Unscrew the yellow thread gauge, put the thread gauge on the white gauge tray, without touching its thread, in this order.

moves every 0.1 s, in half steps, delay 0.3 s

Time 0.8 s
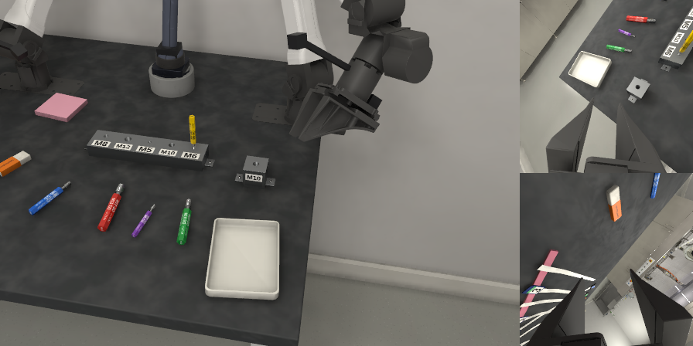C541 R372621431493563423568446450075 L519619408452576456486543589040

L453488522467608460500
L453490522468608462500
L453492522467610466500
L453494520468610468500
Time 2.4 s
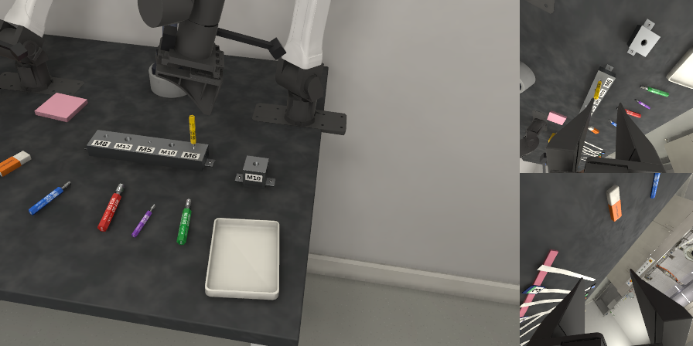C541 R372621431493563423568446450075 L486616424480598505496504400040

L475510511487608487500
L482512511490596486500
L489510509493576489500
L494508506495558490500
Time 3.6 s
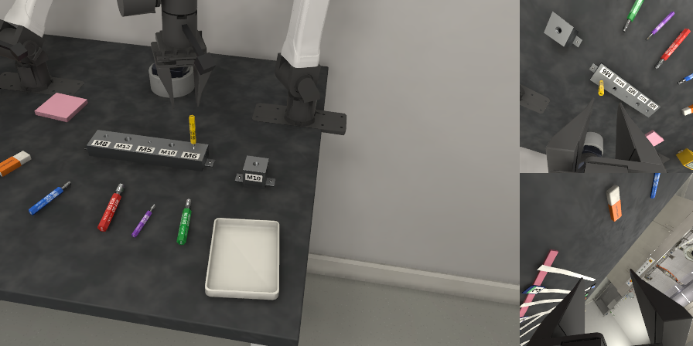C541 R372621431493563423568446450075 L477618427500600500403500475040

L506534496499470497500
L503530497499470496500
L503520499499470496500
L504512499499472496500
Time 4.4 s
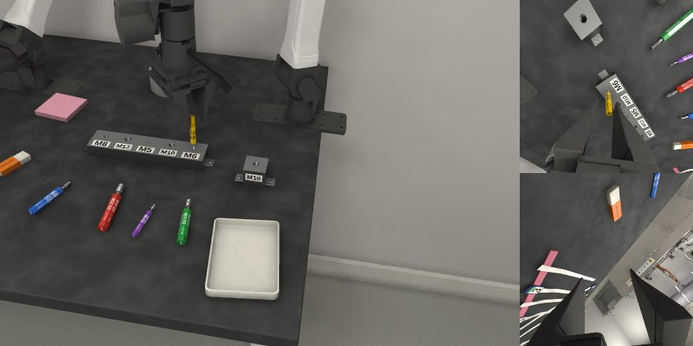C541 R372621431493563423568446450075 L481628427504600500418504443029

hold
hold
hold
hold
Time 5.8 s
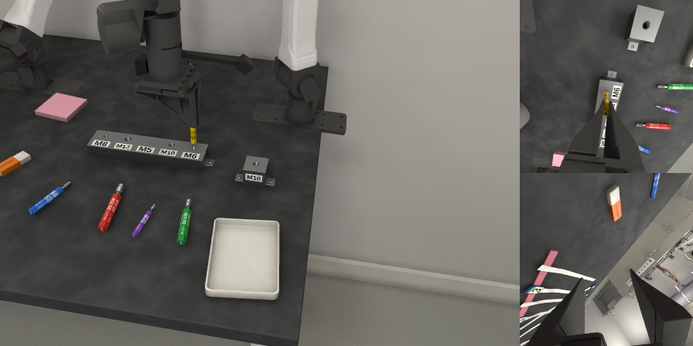C541 R372621432493563423568446450075 L481628427503600500490500401008

L501502498494366498500
L501500498494366498500
L501498496492364497500
L499496496492364497500
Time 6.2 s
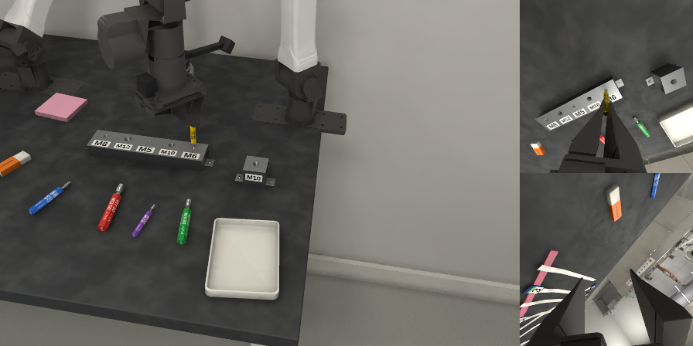C541 R372621431493563423568446450075 L480628428503600501571498430008

L500494494492366499500
L499492491490366499500
L501490490490368499500
L501490490490384499500
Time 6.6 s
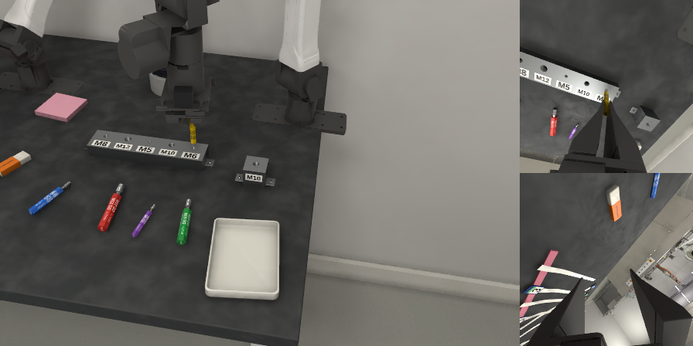C541 R372621431493563423568446450075 L480628429504600502599496510008

L502490488492406499500
L504488489492444499500
L505488491494474500500
L505488491
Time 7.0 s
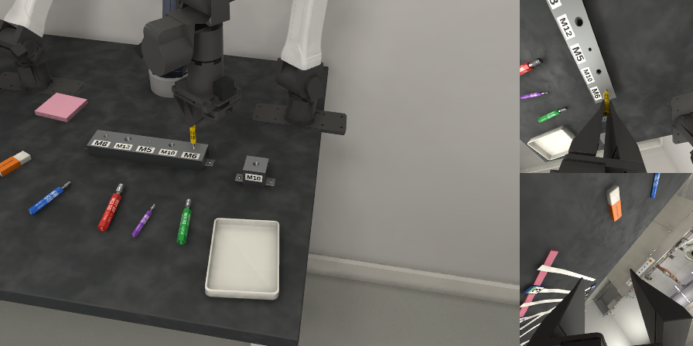C541 R372621431493563423568446450075 L479629429505600502559495580008

hold
L505488491494498500517
L504494493
L504500495
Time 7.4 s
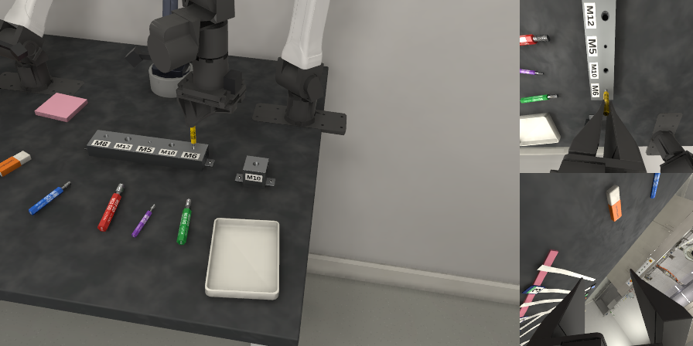C541 R372621431493563423568446450075 L479629428505600503538496592008

L503502497495502503500
L507502498496512501500
L506502500498546499500
L506500502500580500500
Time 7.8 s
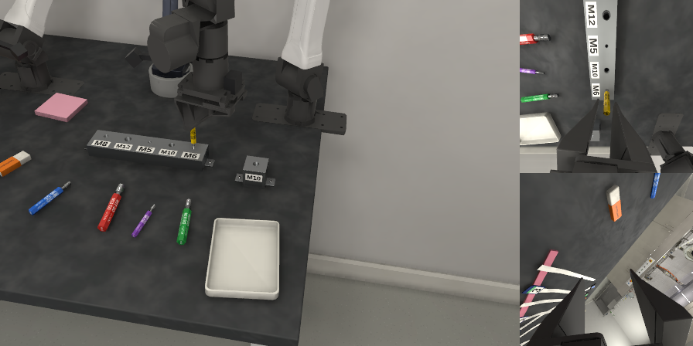C541 R372621431493563423568446450075 L479629428505600502538496592025

L504500499504610499500
L503500497504626499500
L504500495504634499500
L506498496504634501500
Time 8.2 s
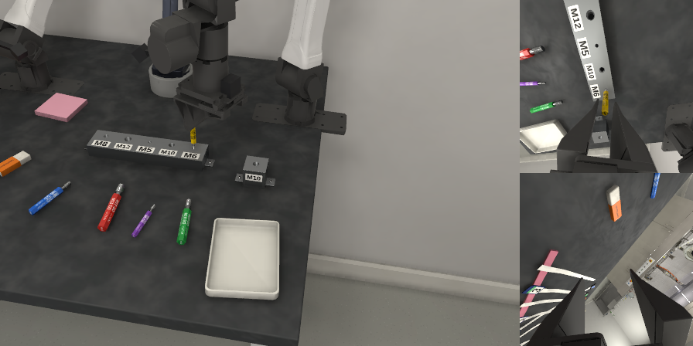C541 R372621431493563423568446450075 L480629429504600500561497579025

L504498495504634501500
L504498495504632501500
L502500494504634499500
L500500494504634499500
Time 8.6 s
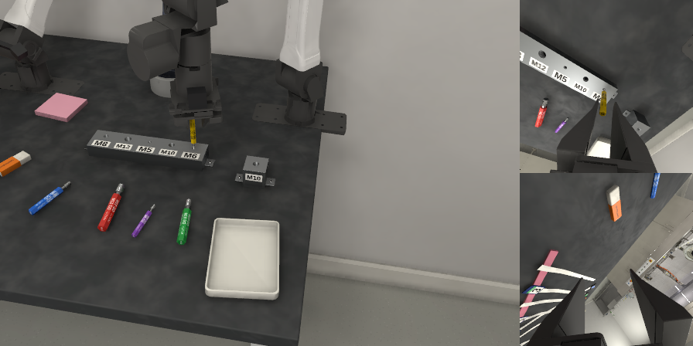C541 R372621431493563423568446450075 L480629429504600501600496507025

L498500493504632499500
L499498491506632502500
L498498493506634500500
L499500496504634499500
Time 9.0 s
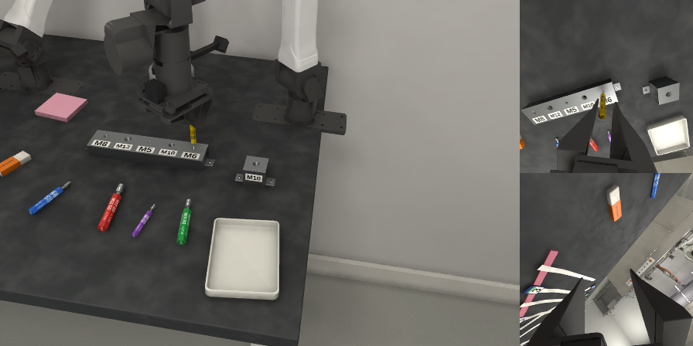C541 R372621431493563423568446450075 L481629428504600500568497427025

L499500497504632499500
L499500497506634500500
L497500497506634500500
L498500499506630500500
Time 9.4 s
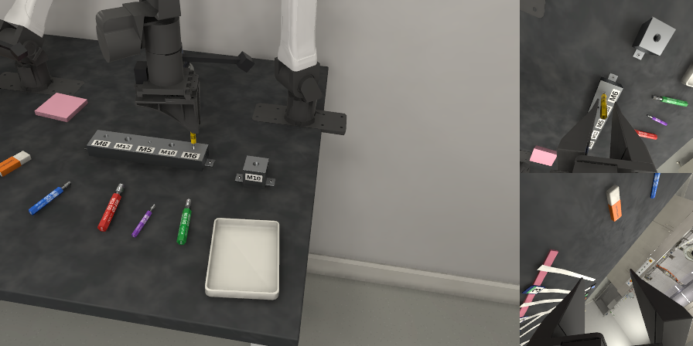C541 R372621431493563423568446450075 L481629427504600500488500401025

L499500504504614499500
L499500504504590499475
L501500504503556499500
hold
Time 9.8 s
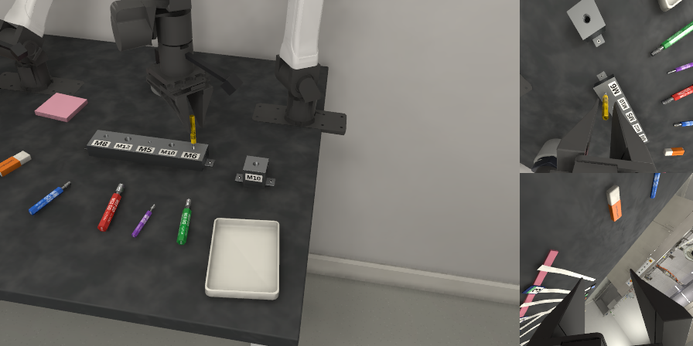C541 R372621431493563423568446450075 L481629426504600500416504446025

hold
L507500504503494499500
L507500504500462500500
L507498504498422499500
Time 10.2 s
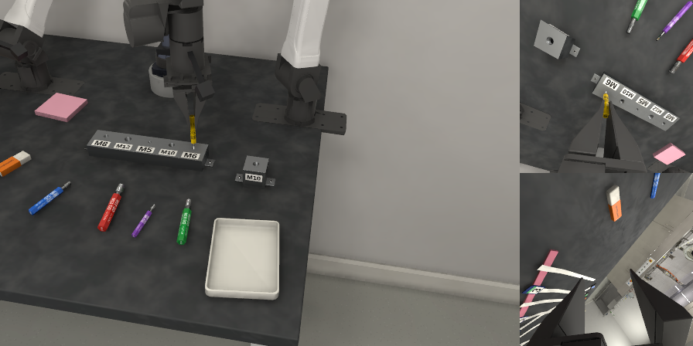C541 R372621431493563423568446450075 L480629426504600499401504486008

L509498503497388497500
L509498505496372499500
L506500506496368501500
L504500508496364501500
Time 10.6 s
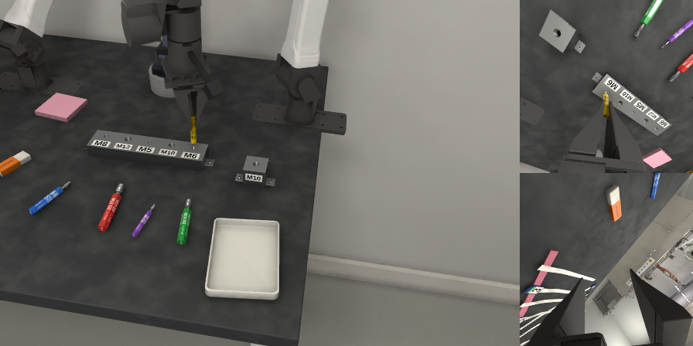C541 R372621431493563423568446450075 L480629426503600499407503464008

L504500508496364499500
L502500507496364501500
L501502504496364501500
L499502504496364501500
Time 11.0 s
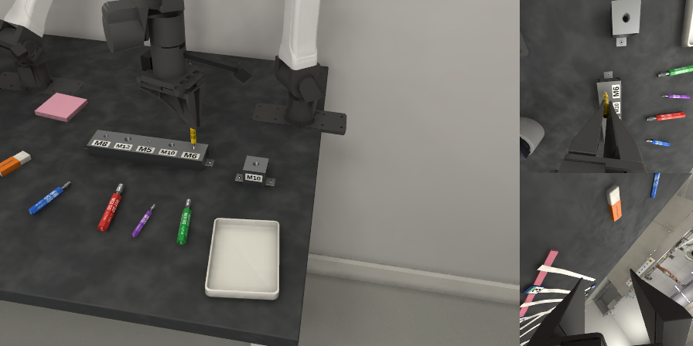C541 R372621432493563423568446450075 L481629426504600499456501410008

L499502502494364498500
L500502500494366498500
L499500497494366498500
L499500497492364497500
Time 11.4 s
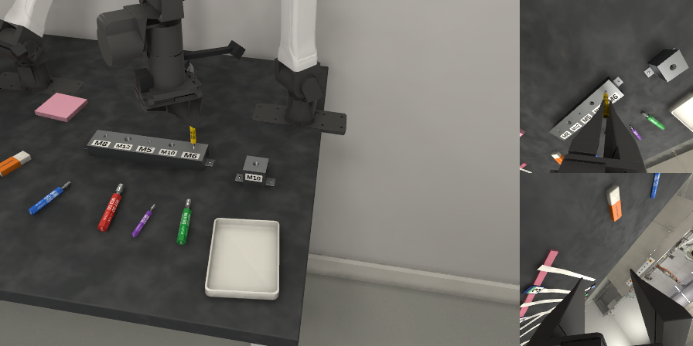C541 R372621431493563423568446450075 L481629428503600501552499415008

L499498496491364497500
L500496494490366499500
L501494492492366499500
L503492491492368499500
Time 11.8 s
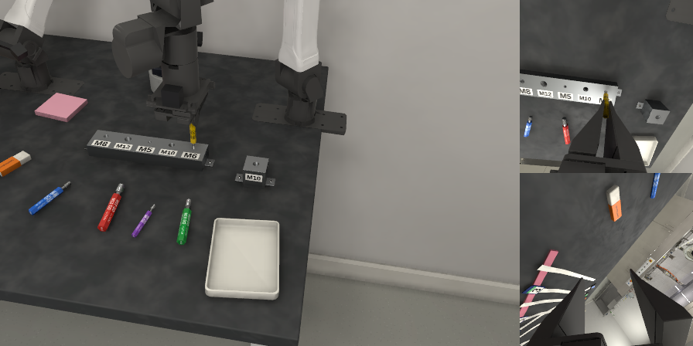C541 R372621431493563423568446450075 L480629429504600502599496487008

L504492489491384497500
L506490489491408497500
L507490492492444497500
L507490492494474500500
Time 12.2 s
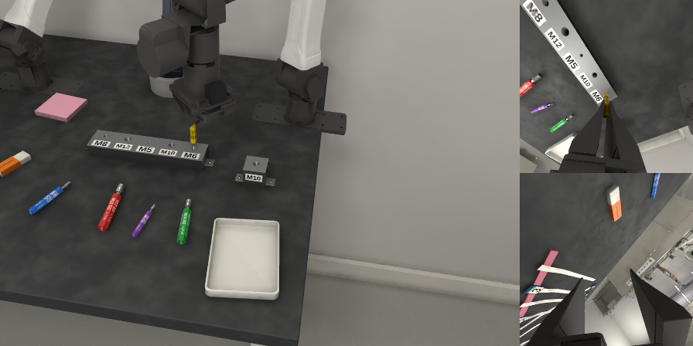C541 R372621431493563423568446450075 L479629429504600502573496568008

hold
hold
L510492495494498498517
L510494495496500499500
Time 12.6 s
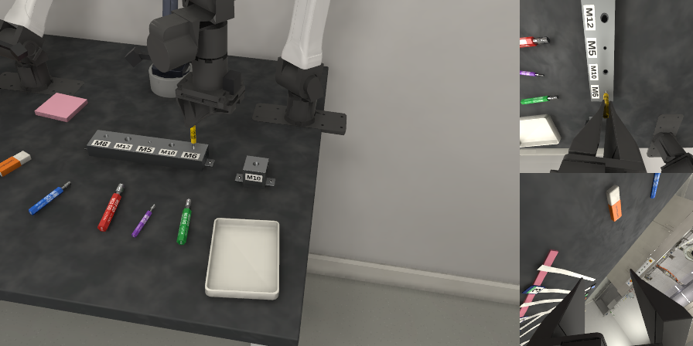C541 R372621431493563423568446450075 L478629429504600502538497592008

L508498496496502499500
L507500498498512499500
L506500500500544500500
L506500502503582499500
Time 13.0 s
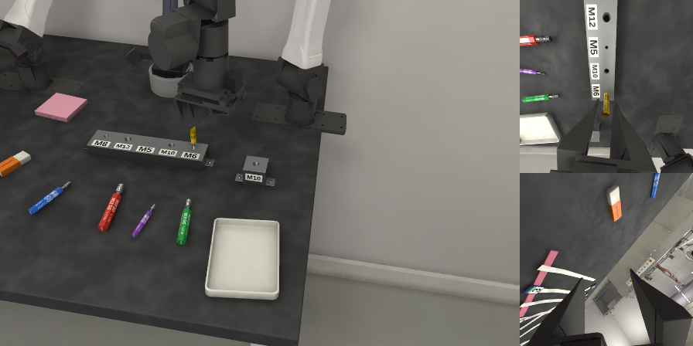C541 R372621431493563423568446450075 L479629428504600501538498593025

L504500501503610499500
L503498499504624499500
L503498497504630501500
L502498494504636501500
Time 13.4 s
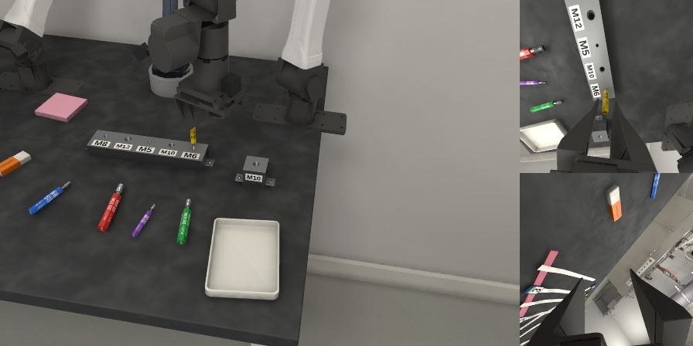C541 R372621431493563423568446450075 L480629429504600501561497579025

L503500497504636499500
L501500496504634499500
L501498496504634499500
L500498494504636499500
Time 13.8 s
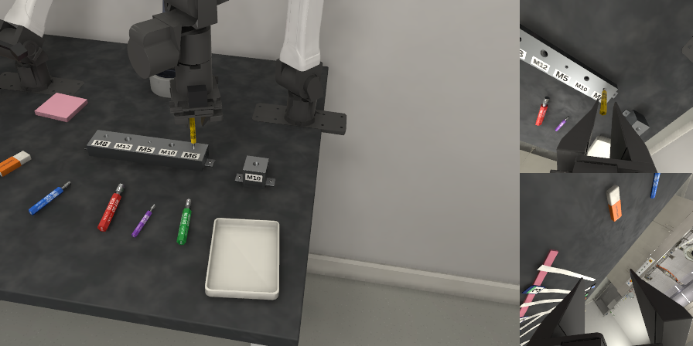C541 R372621431493563423568446450075 L480629429504600500600496507025

L500498494506634500500
L500500494506634500500
L500500494506634500500
L499500497506636500500
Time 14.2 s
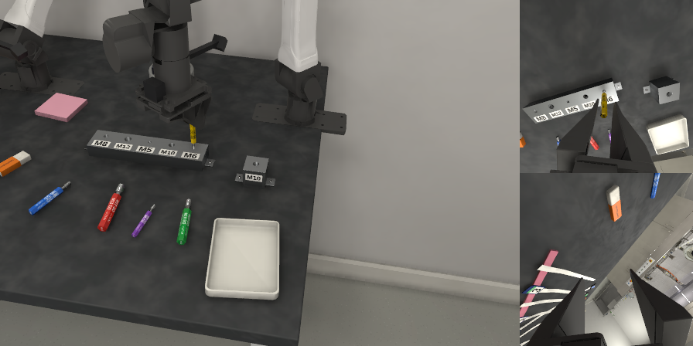C541 R372621431493563423568446450075 L481628428504600500569497427025

L498500499506634500500
L498500499506634500500
L500500500506634500500
L499500502506632500500
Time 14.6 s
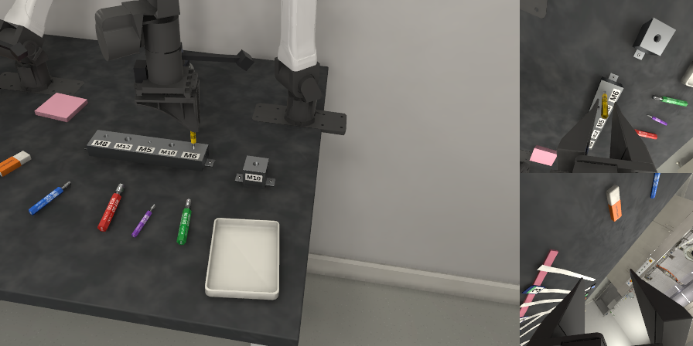C541 R372621431493563423568446450075 L481628427504600500488501401025

L497500503506614502500
L497502503504592499475
L500502506503556499500
hold
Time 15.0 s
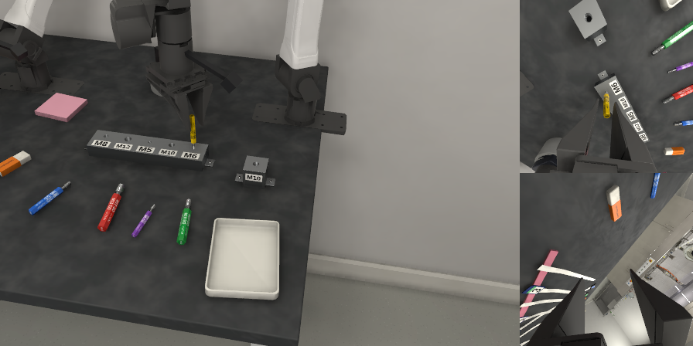C541 R372621431493563423568446450075 L481628426505600500416504446025

L505500504503506499500
L505500504503496499500
L505500504500462500500
L507498504498422499500
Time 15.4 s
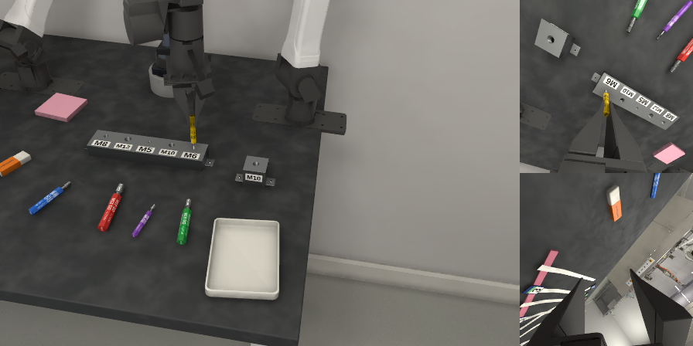C541 R372621431493563423568446450075 L479629426504600499401503485008

L509498505497388497500
L509498505496372499500
L506500506496364499500
L504500508498364499500
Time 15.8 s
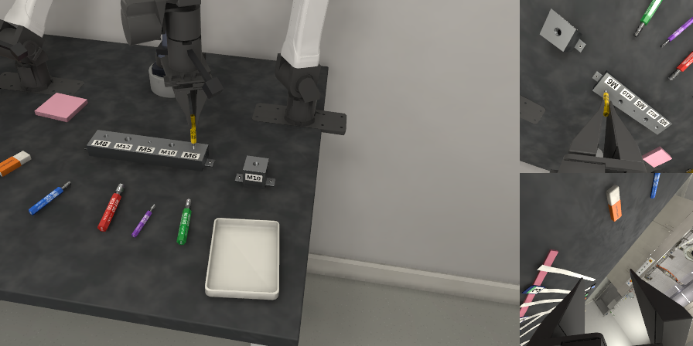C541 R372621431493563423568446450075 L480628426503600499407503464008

L504500508496364499500
L502502507496364501500
L500502506496364501500
L501502504496364499500
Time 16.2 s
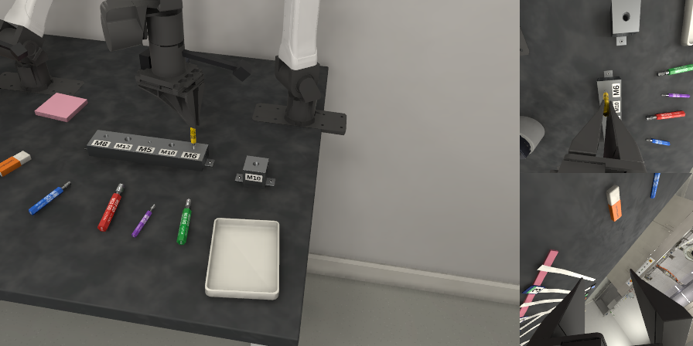C541 R372621432493563423567446450075 L481628427504600500466501406008

L501502504494364498500
L499502502494362498500
L499500502494364498500
L500498500494366500500
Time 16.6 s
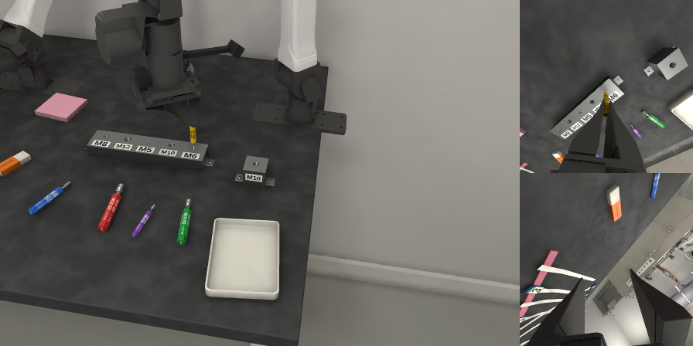C541 R372621431493563423568446450075 L481628428504600500551498414008

L498496499494366500500
L499494497492366499500
L500494494492364499500
L500492494492368499500
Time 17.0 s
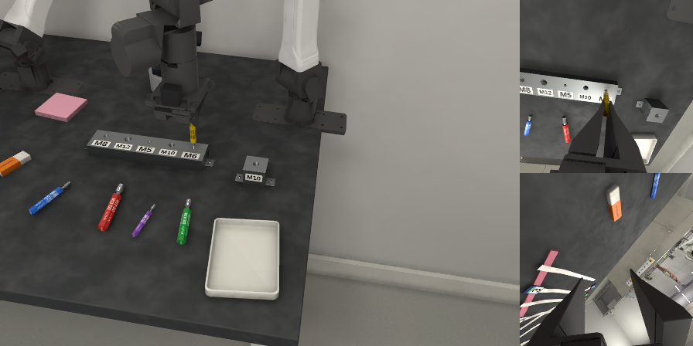C541 R372621431493563423568446450075 L480628429504600501599496487008

L503490492492382499500
L503490492492408499500
L503488492494444500500
hold
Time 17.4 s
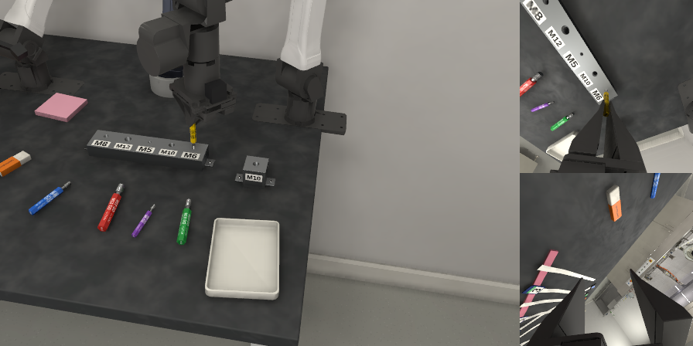C541 R372621431493563423568446450075 L479629429504600502573496568008

hold
L506488496
L506488496495498503517
L506492496
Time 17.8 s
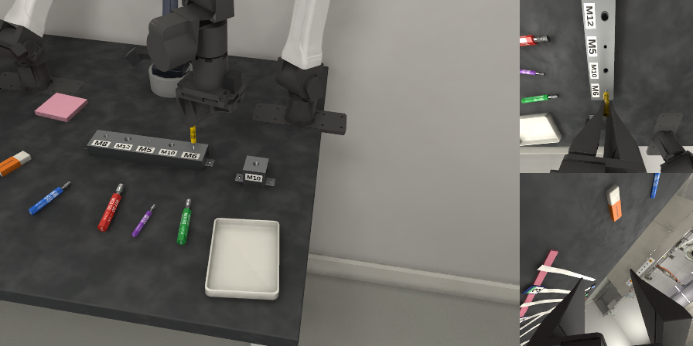C541 R372621431493563423568446450075 L479629429505600502538496592008

L505500497
L506506500499504497500
L507504498499512497500
L504502501501546498500
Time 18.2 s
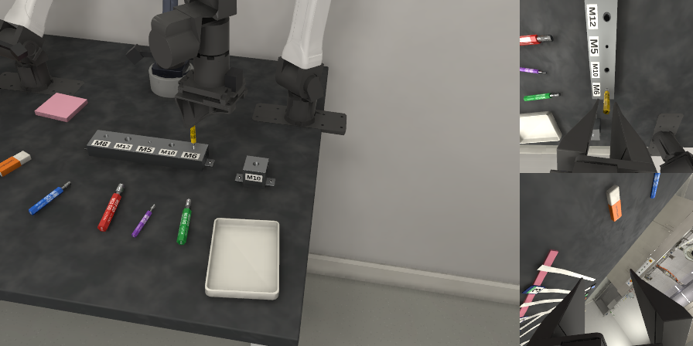C541 R372621431493563423568446450075 L479628428503600501538498593025

L502502501503580499500
L500500500504610499500
L501498498504624501500
L504498495504632501500
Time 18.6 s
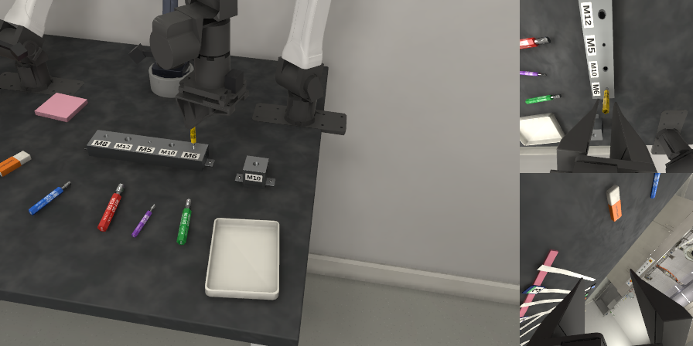C541 R372621431493563423568446450075 L480629428504600500548498588025

L504498495504634501500
L502500494504634501500
L500500494504634501500
L500500494504636499500
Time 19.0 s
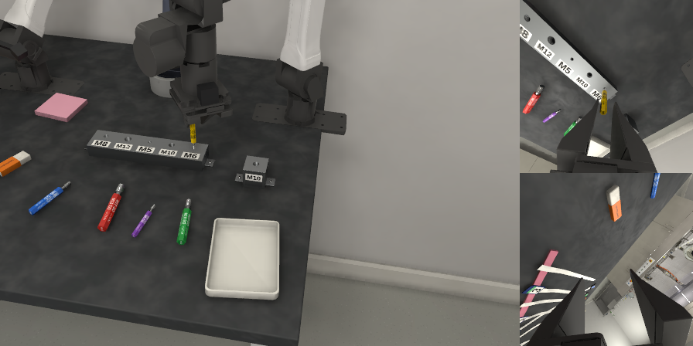C541 R372621431493563423568446450075 L480628429504600501596496529025

L497500495504636501500
L497500495504634501500
L497498495504634499500
L497500495506632500500
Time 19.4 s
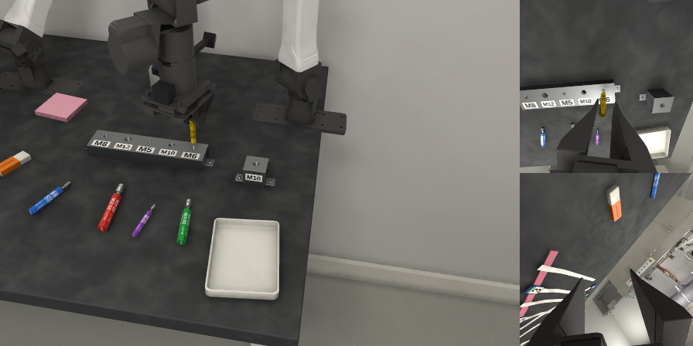C541 R372621431493563423568446450075 L481628429504600501589496454025

L497500497506634500500
L501500498506634500500
L498500499506636500500
L498500499506632500500
